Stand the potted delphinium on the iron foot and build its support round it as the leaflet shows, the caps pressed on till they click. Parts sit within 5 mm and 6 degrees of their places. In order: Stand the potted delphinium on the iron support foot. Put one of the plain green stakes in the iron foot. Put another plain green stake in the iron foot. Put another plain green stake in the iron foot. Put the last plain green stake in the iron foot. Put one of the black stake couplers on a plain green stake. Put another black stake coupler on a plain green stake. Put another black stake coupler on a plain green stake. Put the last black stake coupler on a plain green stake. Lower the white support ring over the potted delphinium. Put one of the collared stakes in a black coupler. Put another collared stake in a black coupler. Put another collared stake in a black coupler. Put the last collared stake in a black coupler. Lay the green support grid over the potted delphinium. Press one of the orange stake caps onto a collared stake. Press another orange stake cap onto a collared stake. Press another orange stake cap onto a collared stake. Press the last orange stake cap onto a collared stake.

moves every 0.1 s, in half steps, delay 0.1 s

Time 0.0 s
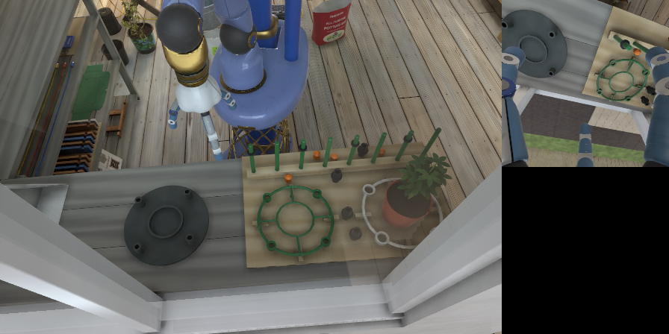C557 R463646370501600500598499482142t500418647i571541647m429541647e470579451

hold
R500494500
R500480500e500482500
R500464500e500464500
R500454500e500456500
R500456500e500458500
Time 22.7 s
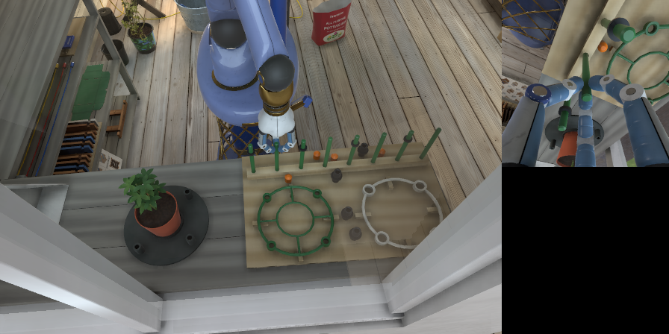C557 R502681381500600500502500400008t500489647i511506647m490506647e476568442

R483440487500510500500
R460438468500514500500i487493492
R439438454502518500500
R431454448502526500500
R429472448500534502500
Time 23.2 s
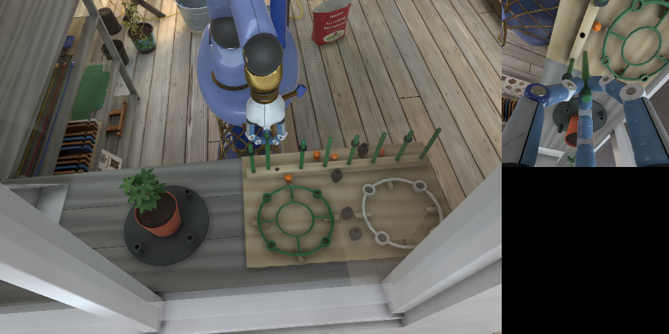C557 R492664374501600500490500401007t500489646i511506646m490505646e474567445

R420482445500534502500
R412482439500532500500
R410482437500530500500
R408482438498530502500
R408482438498530502500
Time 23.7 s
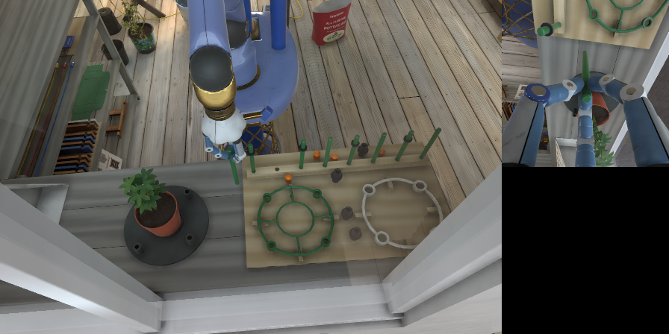C557 R470659358501600501461501408007t500489646i511506646m490505646e469570433

R408482436498532502500
R408484436498530500500
R408484438498530500500
R408484440500532502500
R412486441500534502500
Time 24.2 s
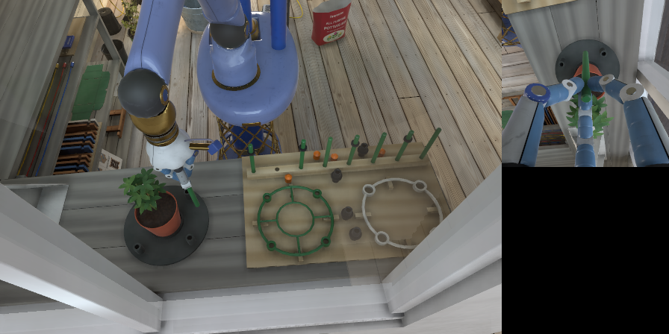C557 R445654341501600501436501423006t500490646i511505646m490504646e460580417

R419496449498536500500i486495493m513495493
R425506459498536500500
R420520465498532502500
R410536468498528502500
R408552476498526500500
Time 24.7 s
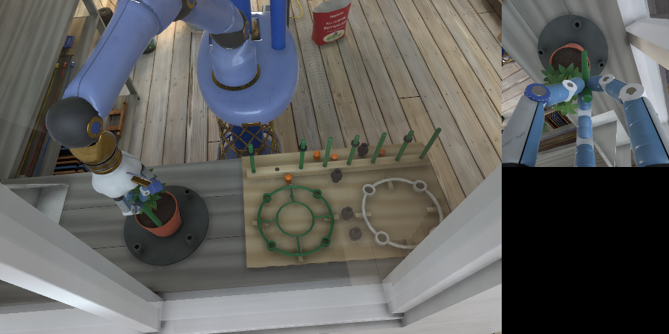C557 R423656329500600501415501447006t500490645i511506646m490504646e450595403

R413566485498528500500
R437564494498522502500i486494492m514496493
R464554498498514502500
R486530501
R496510500
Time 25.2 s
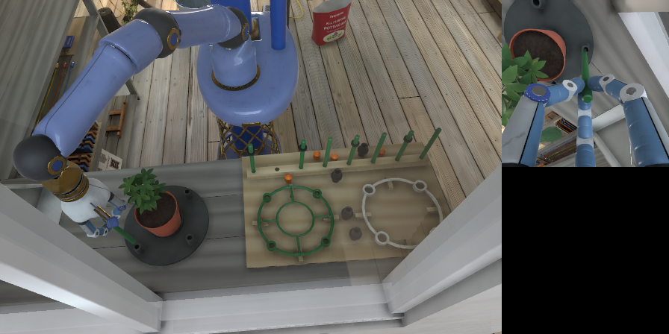C557 R406671326500600501407500464006t500490645i511506646m490505646e443605398

R500500500500500500500
hold
hold
R506510504496500506500e505478514
R512520505495500508500t500508496i485494492m515496492e513464521
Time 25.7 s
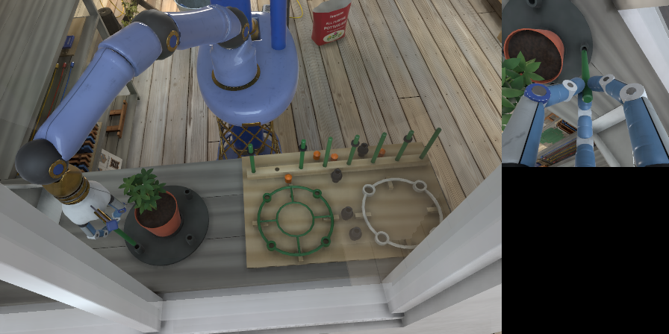C557 R406672326500600500407500464006t500490645i511506646m490505646e443603399

R510520505494500506500
R504518502
R500520500
R500524500
R500530502
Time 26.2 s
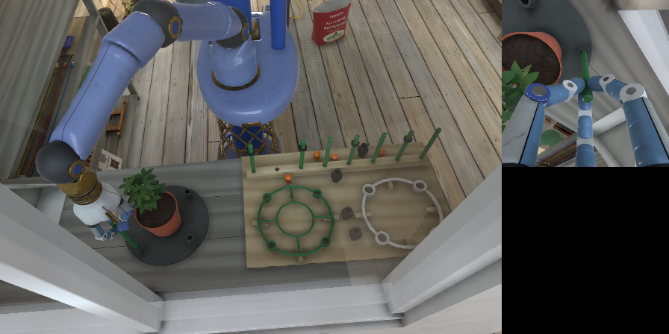C557 R407678327496600497407495464006t500490645i511506646m490505646e444601401

R500534500
R500528500
R500518500
R500508500
R500506500t500507497i485495492m515496492
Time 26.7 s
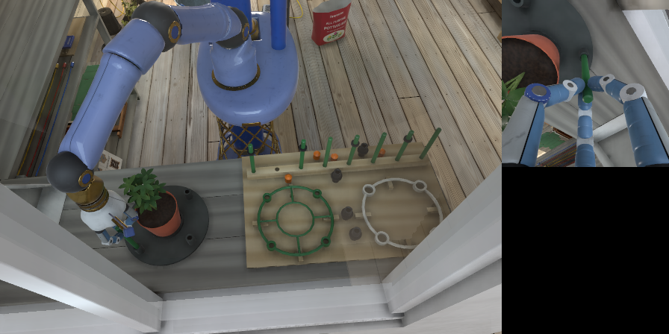C557 R407684327496600497407495464006t500491645i511506646m490505646e444602400

hold
hold
Rt500503498i492497496m508498496
R500506500t500500499i500499500m500499500
Rt500499500i501500500m499500500
Rt500498500i501501500m499501500
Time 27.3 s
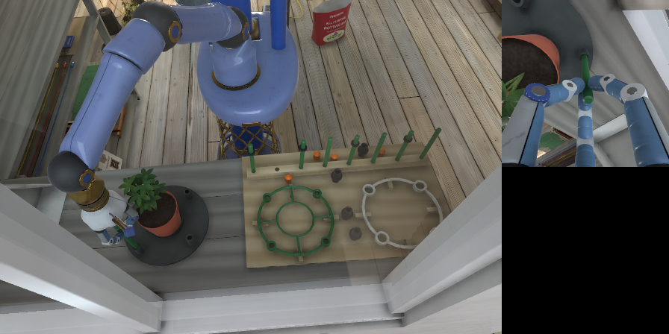C557 R407685327496600497407495464009t500490645i512506647m488506646e444602400

Rt500497500i501501499m499501499
Rt500497500i502502500m498502500
Rt500495501i504503500m496503500
Rt500495501i503502500
Rt500496501
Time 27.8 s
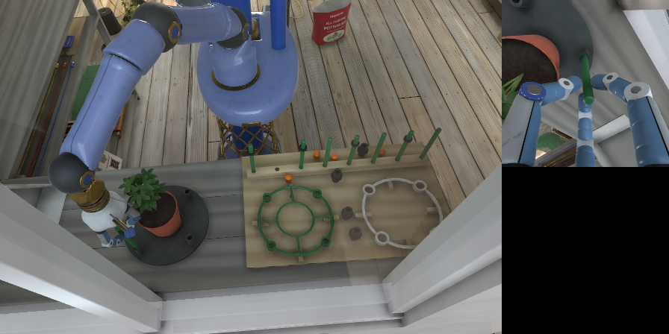C557 R407685327496600497407495464018t500484646i516509646m485508646e444602400

hold
R500488500t500494500i504503500m496503500
R500468500
R510450499500498500500
R526442496502494500500
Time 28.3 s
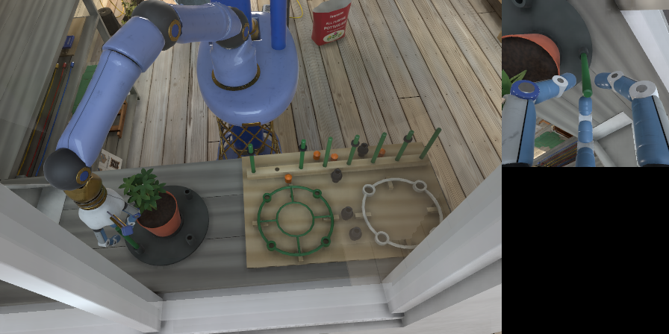C557 R408679326496600497407495464029t500477646i520511646m481511646e445600401

R548440491502490500500
R569440490502486500500
R586438495500484500500
R592442502500486500500
R593448510502486498500
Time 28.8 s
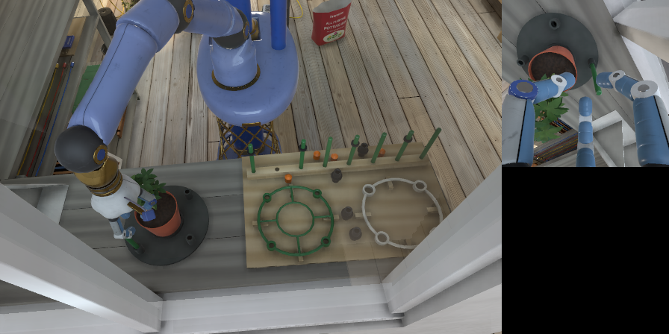C557 R427663325496600497412495453030t500477646i520512646m480512646e454592404

R593452516502482498500
R594456524502480500500
R594460532502478500500
R595464538502476498500
R593470542502478498500
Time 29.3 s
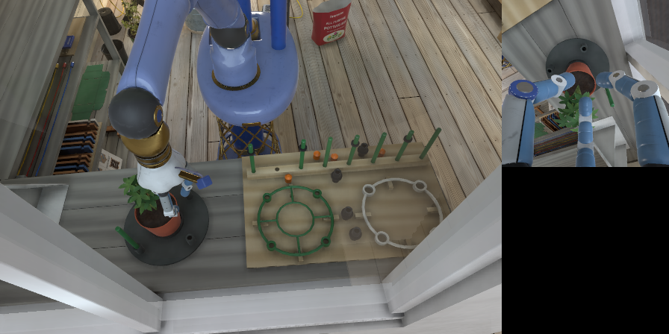C557 R452652332497600497423496437030t500477646i520512646m480512646e465580415

R591472546502482498500
R593472548502482498500
R593472548504482500500
R591474546504482500500
R591474546502482498500
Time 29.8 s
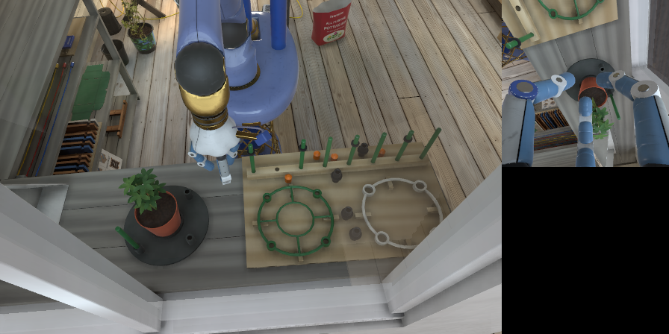C557 R477644345497600498435497424030t500477646i520512646m480512646e473573428

R591474546502482498500
R591474548502482500500
R593474546502482500500
R593480548502480498500
R591488550502476498500
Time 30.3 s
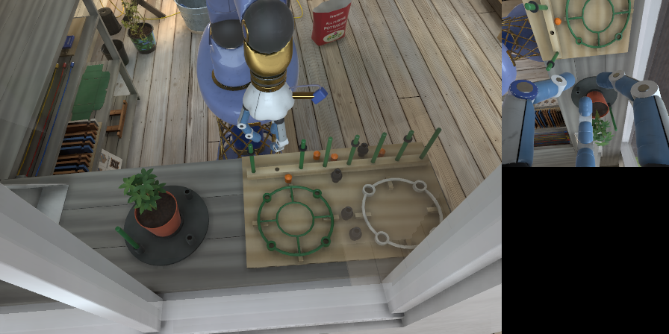C557 R503638358498600498449497414030t500477646i520512646m480512646e478569437

R589504551502476498500
R587522553502478500500
R581542551502480500500
R571558548502482498500
R561572544502482498500
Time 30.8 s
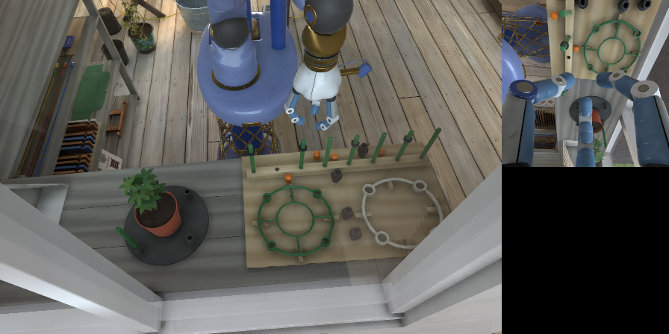C557 R525646372499600499467499405030t500477646i520512646m480512646e482568440

R551582541502482498500
R542588537502482498500
R538588536500482498500
R530580528500486498500
R519564517500490498500
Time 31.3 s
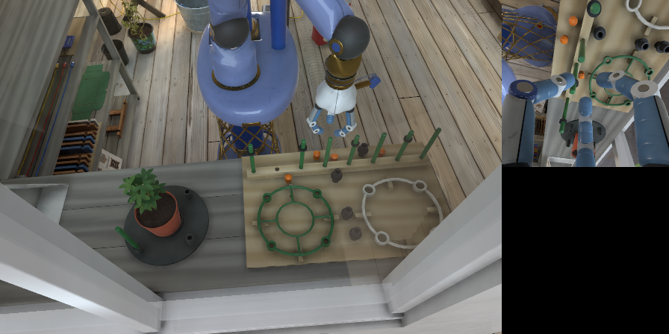C557 R536669382499600500483500402030t500477646i520512646m480512646e487570436

R506542508
hold
R500502502
hold
hold
R500512500t500504500i497498500m503498500
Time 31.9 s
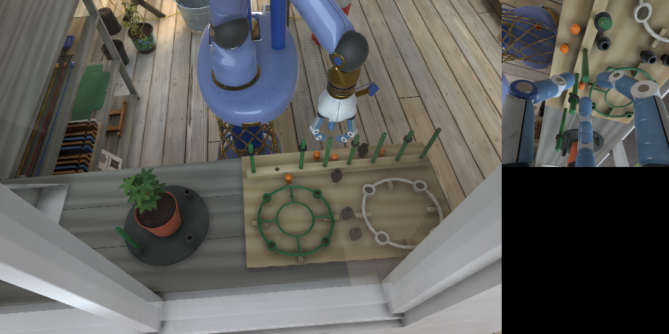C557 R537674383500600500485500401030t500477646i520512646m480512646e488571434

R498526500t500503499i496498499m503498499e499508482
R498532500t500501500i499499500m501499500
R500530498t500501500i499499500m501499500
R500526500t500504499i495497498m505497498
R500522500t500503501i497498501m503498501
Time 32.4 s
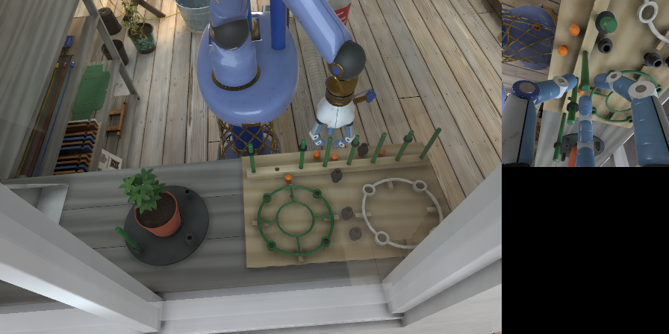C557 R537681383500600500485500401025t500480646i518510646m482510646e489573430

Rt500503501i497498501
R500502500t500503501i498499501m502499501
Rt500505500i496498500m504498500
R500500500t500505500i495498500m505498500
Rt500505500i496498500m504498500
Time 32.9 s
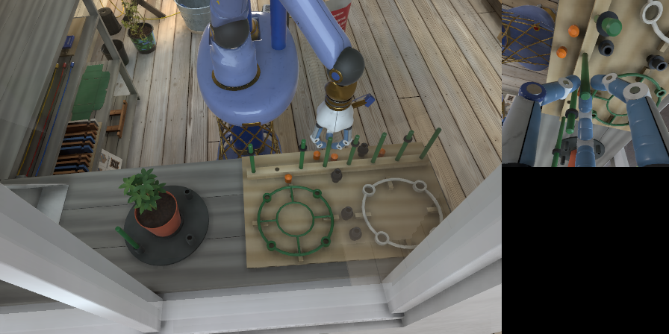C557 R537683383500600500484500401013t500486647i513507647m487507646e489574429

Rt500505500i496497500m504497500
R500496500t500502498i497498498m503498498
R500480500t500506496i492495495m508495495
R498460502t500510494i487492491m513492491
R489448509500498500500i486492492m513492492
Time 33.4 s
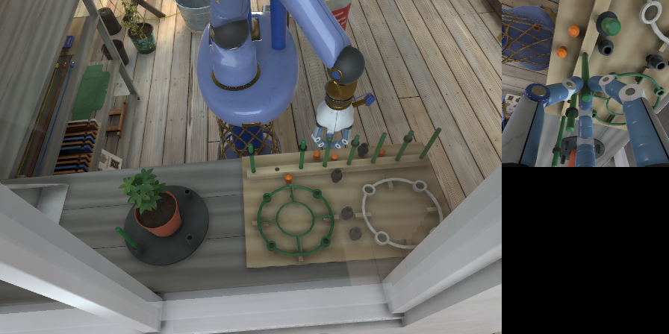C557 R537680383500600500485500401007t500489646i510506646m490506646e488572432

R477446515502496500500t500510495i487493492
R451444525502492500500
R428444535500488500500m513493493
R410444536500488502500
R404450528502488502500
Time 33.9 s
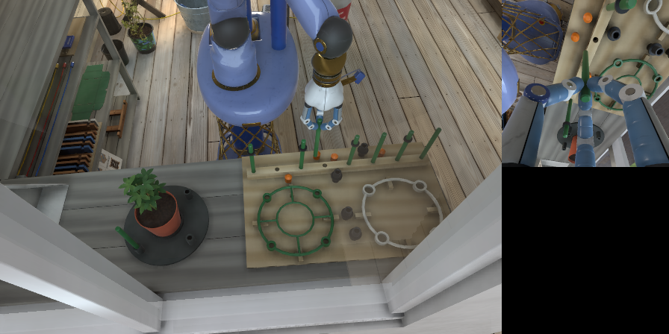C557 R525665389501600499491499400006t500489646i510505646m490506646e480566451

R397460516502486502500
R392466507502484502500
R390474497502482502500
R391482489502482502500
R391488483502484502500
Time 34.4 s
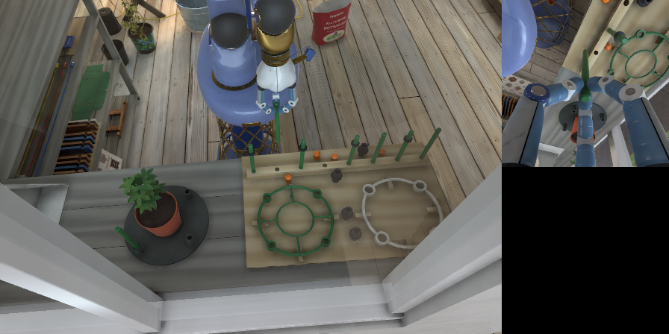C557 R497656391501600500506500400006t500489646i510505646m490506646e475565466

R390492479500486502500
R388492477500486504500
R388492477500486504500
R390492477500486502500
R388492477500486502500
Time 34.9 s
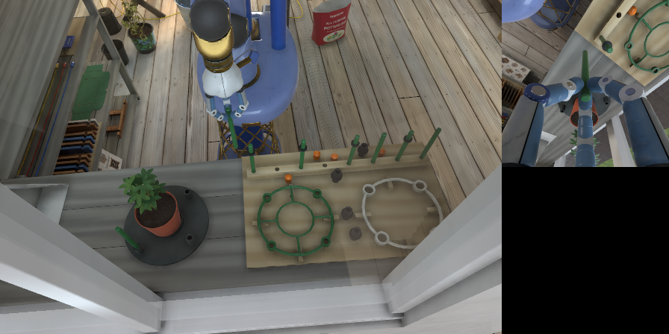C557 R468653386501600500519500402006t500489646i509506646m490506646e473565462

R388492475500486502500
R388494475500486502500
R390498475500484502500
R390502473500482502500
R392512469500482502500
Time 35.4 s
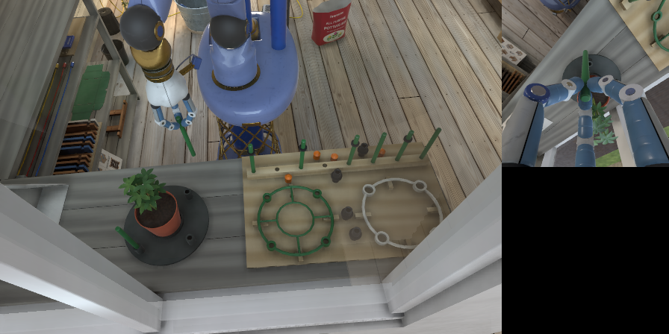C557 R439652379501600500533500406006t500489646i509506646m490506646e468566449

R393522463498482502500
R399534458498486502500
R403542456500488502500
R413552451500488502500
R423558451498488502500
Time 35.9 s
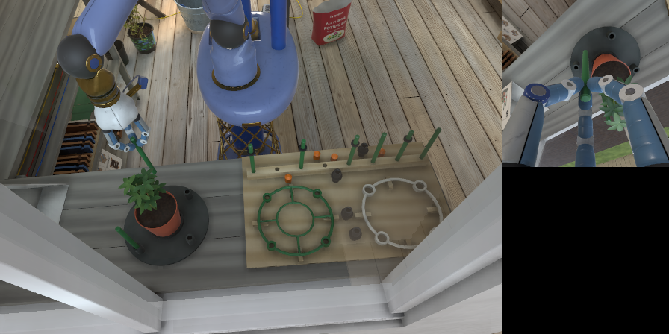C557 R413660369501600501546500411006t500489646i509506646m490506646e456574429

R443558461498490502500
R466548476498494502500
R483530489
hold
hold
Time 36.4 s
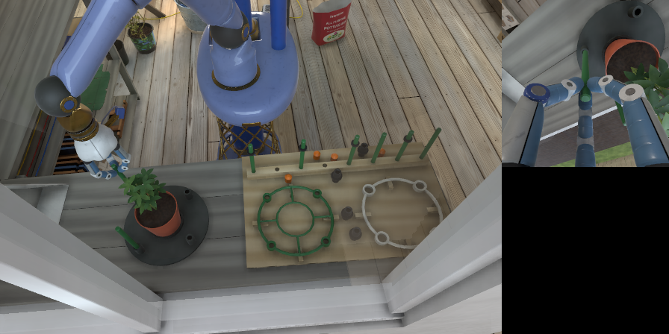C557 R402671361501600501551500414006t500489646i509506646m490506646e450580421

hold
R498514498498500502500
R496524496496500502500i489493493m513493492
R496524498
R498520500498500500500
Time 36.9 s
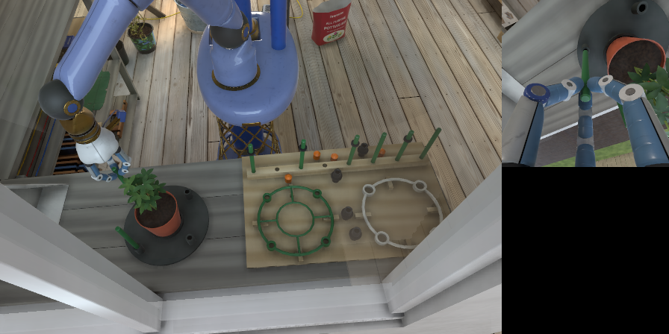C557 R401674361499600499551499414006t500489646i510506646m490506646e450581420

R500522500
R500526500
R500530500
R500532500
R500526500
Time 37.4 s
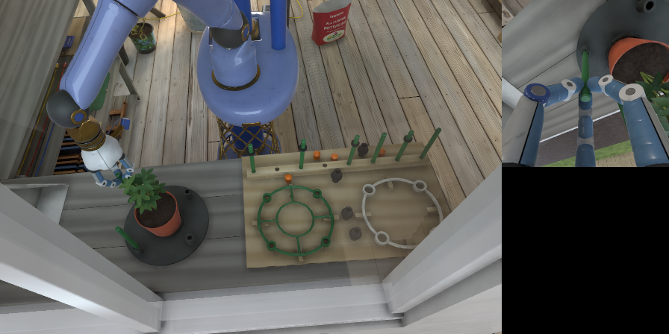C557 R401681361500600498551499414006t500489646i510505646m490506646e448583418

R500518500
hold
R500508500
R500508500
hold
Rt500508497i491495496m509494495
Rt500503499i497498499m503498499
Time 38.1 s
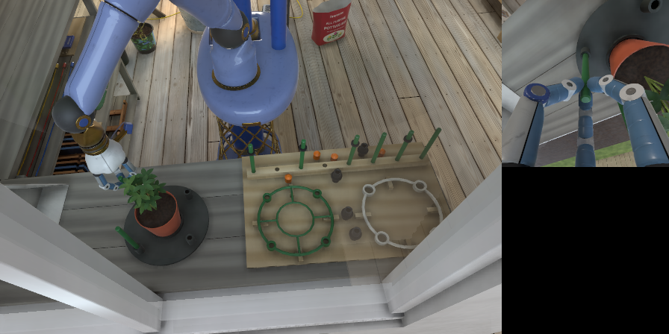C557 R401684361499600498551499414006t500489646i510506646m490506646e448583417

Rt500499500i501500500m499500500
Rt500499500i501501500m499501500
Rt500498499i501501499m499501499
Rt500498499i502501499m498501499
Rt500496500i503502500m497502500
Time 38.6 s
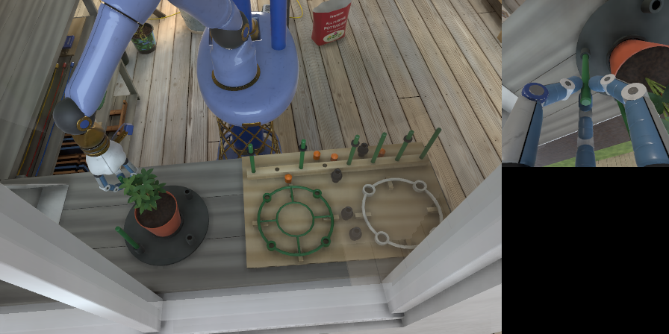C557 R401685361499600498551499414011t500487646i512507645m488507646e448583417

Rt500497500
Rt500497501i502501501m497501501
Ri502501501m498501501
R500496500t500496501i503502501m497502501
R500478500t500494500i505503500m495503500
R502456502
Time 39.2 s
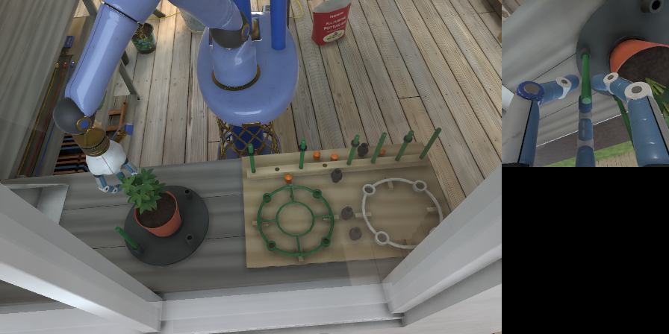C557 R401684361499600498551499414021t500481647i516509647m484509647e448583418

R517444511i503502500
R533440522
R554440533
R573440540
R585446539
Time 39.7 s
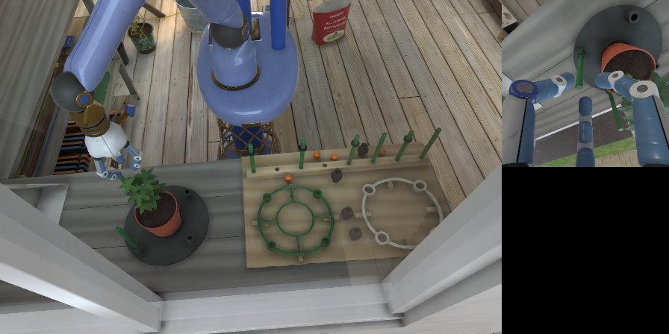C557 R410669366499600498551498414030t500477646i519511646m480512646e457573430

R592454536
R598464530
R602472524
R605484517
R607492513
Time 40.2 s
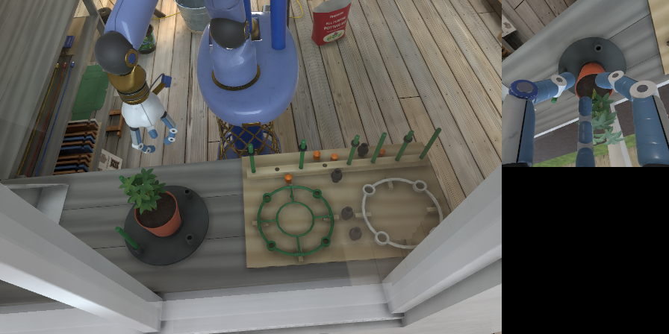C557 R435659374499600497551498414030t500477646i519511646m480512646e468567447

R609496511
R609498509
R609498507502500500500
R611500507
R609500507502498498500
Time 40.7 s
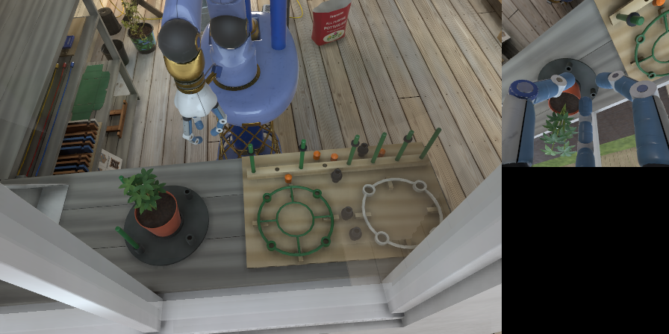C557 R465658377498600498551499414030t500477646i519512646m480512646e473565454

R607500507
R607498507
R609498507
R609500507
R607500505
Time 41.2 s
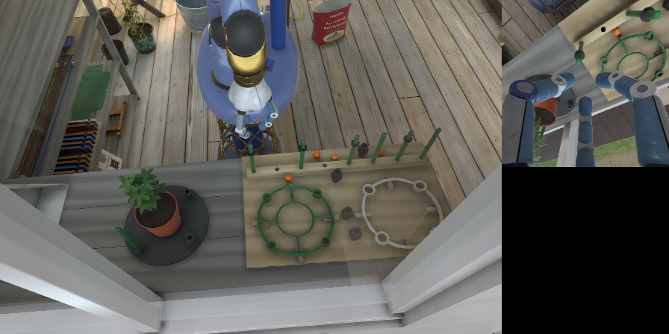C557 R494658379499600499552500415030t500477646i519512646m480512646e476565454

R609500505
R609498507
R609498507
R607500507
R607500507
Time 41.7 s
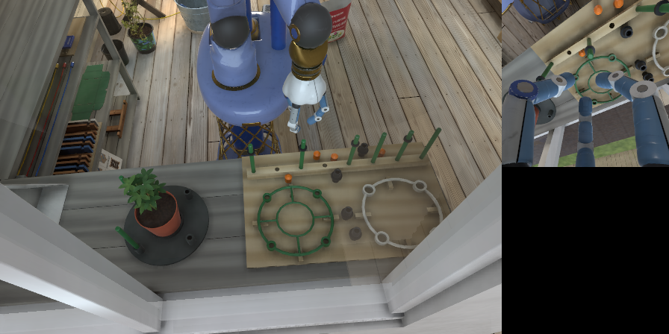C557 R523657382499600499552500415030t500477646i519512646m480512646e482567445

R609498507
R607500507
R607504507
R605514506
R602530504500500498500
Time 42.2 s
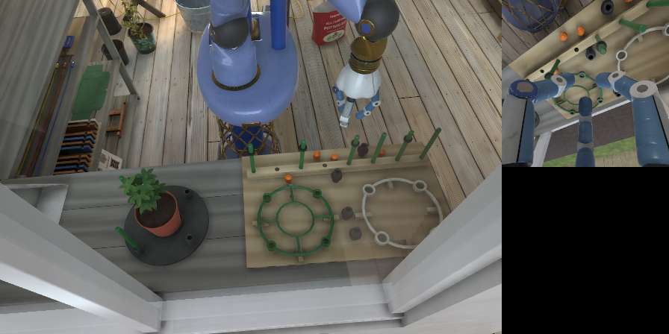C557 R552658384499600500552500415030t500477646i519512646m480512646e494573433

R590548502
R578562501
R550560501
R524550501
R506528500
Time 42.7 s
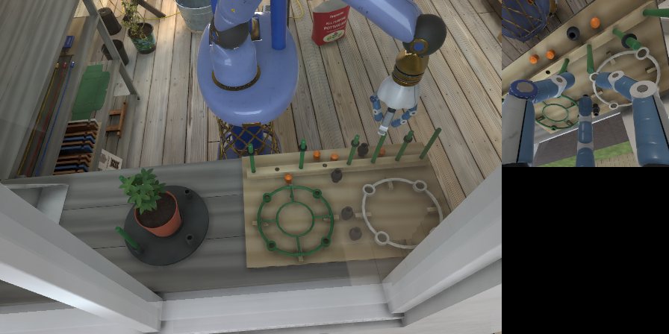C557 R572672385499600500552501414030t500477646i519512646m480512646e507582424

R500510498500500498500
hold
hold
R500512500t500502500i498499500m502499500
R502526498t500502499i497498499m502498499
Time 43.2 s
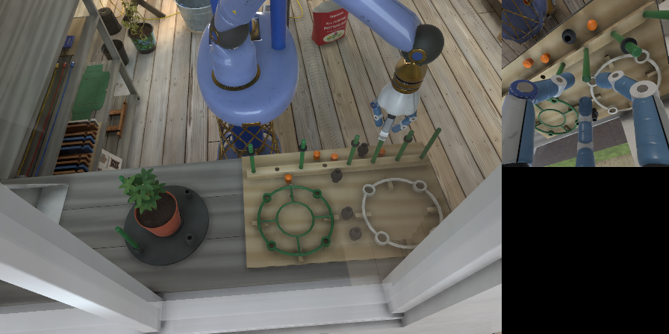C557 R572674385500600500552500414030t500477646i519512646m480512646e507583424

R502532498t500506498i493496497m507496497
R500532498500500498500t500504500i497498500m503498500
R500528500i498499501m502499501
R500520500t500502502i499499502m501500502
R500510500t500503501i497498501m503499501
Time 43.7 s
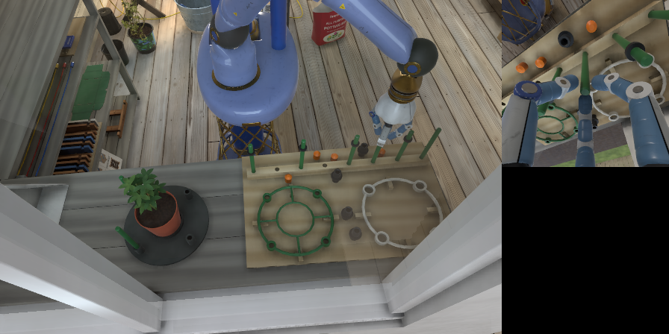C557 R572683384500600500552500414019t500482646i515509646m484509646e509585422

Rt500505500i496497500m504498500
R498500500t500506500i495497500m504497500
Rt500505500i495497500m504497500
Rt500505500i495497500m504497500
Rt500503498i495497497m504497497
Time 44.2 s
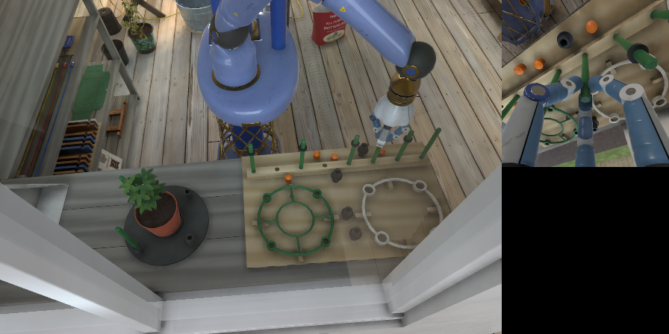C557 R572683384500600500552500414009t500488647i511506648m488507647e509585422

R500498500t500507496i491495494m510495494
R500480500t500511493i486492490m514492490
R500460500m514493492
R492448495500502500500
R479444487i487493492
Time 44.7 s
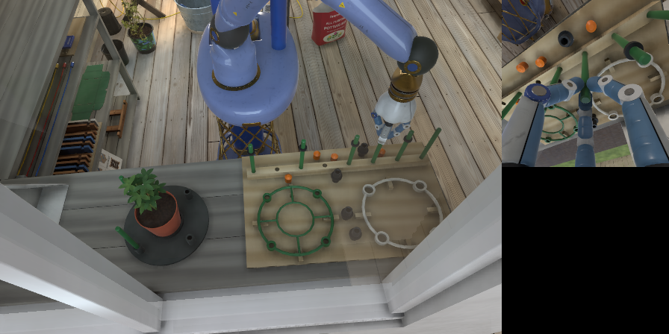C557 R572678384501600500552499414007t500489646i509505646m489506646e507583423

R456440473500504500500m513492492
R435440460500506502500
R421446455500506502500
R413454453500506500500
R405464456500508500500
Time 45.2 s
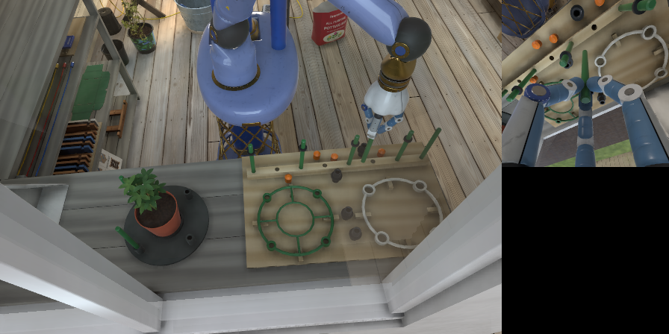C557 R557663375501600499548499412007t500489646i509505646m489506646e496576427

R403476458502508502500
R401486458502508502500
R397496460500508502500
R395500462500508502500
R396502464500508502500
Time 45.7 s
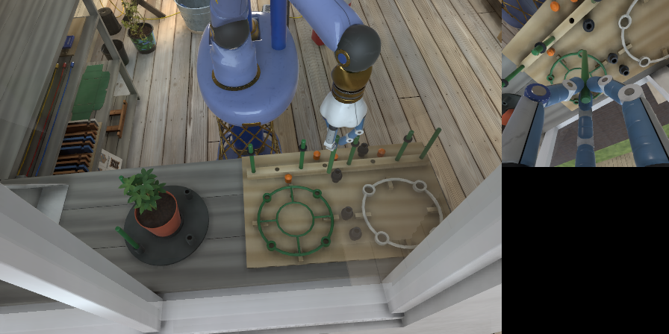C557 R530658364501600500541500409007t500489646i509505646m489506646e485573429

R397502462500508500500
R398502464500508500500
R398502464500508502500
R397502462500506502500
R395502462500506502500
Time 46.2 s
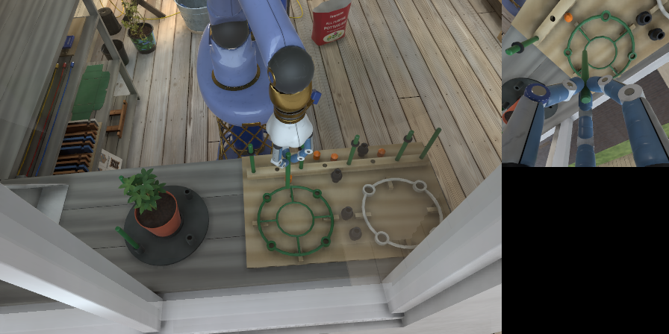C557 R502659354501600500534500406007t500489646i509505646m489506646e478573428

R396502464500508502500
R398502464500508500500
R400502464500508500500
R399502462498508502500
R397502462498508502500
